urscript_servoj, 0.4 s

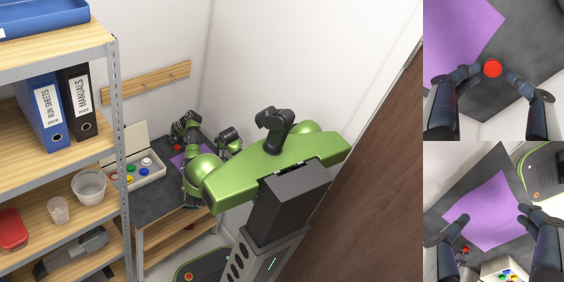R joints -14 2 126 -22 -94 -152, 482 -161 856, 0 0 -100, -93 37 0, 84, tips 0 -51 146, 12 50 147, -12 50 147. L joints -27 44 51 -38 -82 -107, 696 -13 792, 0 0 -100, 71 71 0, 44, tips 0 31 145, 12 -30 146, -12 -30 147. Torso joints 528. Camera -503 669 2295, 55 -42 -72, -48 -86 14
servoj([-0.2530, 0.0426, 2.2018, -0.3904, -1.6417, -2.6546]) # right
rq_move(85) # right
set_thumb([0.000, -0.051, 0.146]) # right
set_index([0.012, 0.050, 0.147]) # right
set_middle([-0.012, 0.050, 0.147]) # right
servoj([-0.4656, 0.7621, 0.8938, -0.6656, -1.4302, -1.8725]) # left
rq_move(165) # left
set_thumb([0.000, 0.031, 0.145]) # left
set_index([0.012, -0.030, 0.146]) # left
set_middle([-0.012, -0.030, 0.147]) # left
set_torso([0.528])

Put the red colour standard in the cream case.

rq_move(84) # right
set_thumb([0.000, -0.052, 0.146]) # right
servoj([-0.4645, 0.7693, 0.8023, -0.6748, -1.3639, -1.8201]) # left
rq_move(196) # left
set_thumb([0.000, 0.024, 0.146]) # left
set_index([0.012, -0.021, 0.147]) # left
set_middle([-0.012, -0.022, 0.147]) # left
